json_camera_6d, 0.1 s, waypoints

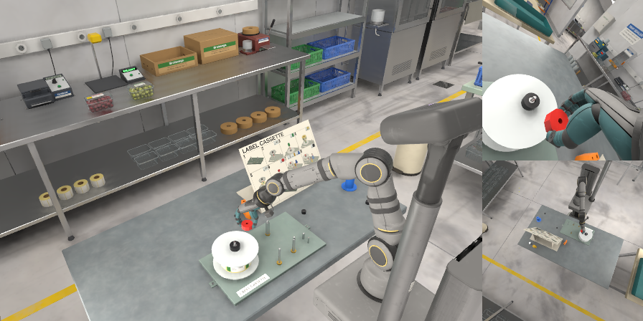R 21 230 1279, 3 84 54, -96 -13 26, 33, tips 13 15 104, 17 61 105, 3 61 105. Base. Camera 1062, -4 -83 -55
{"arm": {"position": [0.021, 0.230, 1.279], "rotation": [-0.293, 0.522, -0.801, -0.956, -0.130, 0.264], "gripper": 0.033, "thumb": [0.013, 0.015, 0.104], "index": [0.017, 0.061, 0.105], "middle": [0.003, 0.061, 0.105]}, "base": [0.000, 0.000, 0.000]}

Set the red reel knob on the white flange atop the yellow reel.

{"arm": {"position": [-0.022, 0.263, 1.249], "rotation": [-0.174, 0.526, -0.832, -0.984, -0.067, 0.163], "gripper": 0.019, "thumb": [0.013, 0.034, 0.100], "index": [0.017, 0.048, 0.102], "middle": [0.003, 0.053, 0.103]}, "base": [0.000, 0.001, 0.000]}
